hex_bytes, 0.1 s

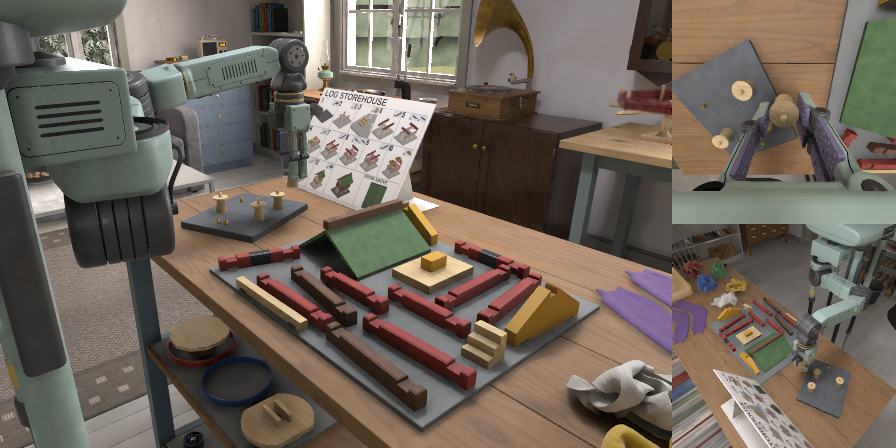R -100 318 1149, 1 100 -1, 63 -1 -77, 33. Base. Camera 1253, 0 37 93, 100 0 0

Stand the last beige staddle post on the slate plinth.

7BE6D9825800800800CBD800800800
